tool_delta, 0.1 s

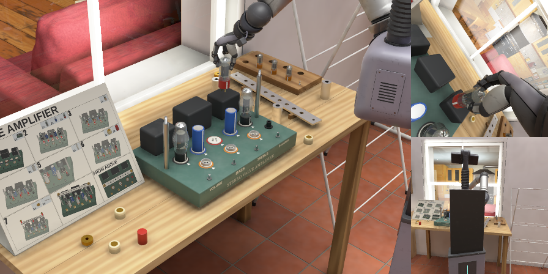R 73 832 1695, 0 100 0, -83 0 56, 28, tips 12 18 104, 20 58 105, 5 59 105, -8 36 47. Base. Camera 1080, 1 54 84, 100 -2 0

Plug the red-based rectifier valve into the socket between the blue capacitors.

R500500500500500500485t501514497i499493498m500493498r500499501 B500500502
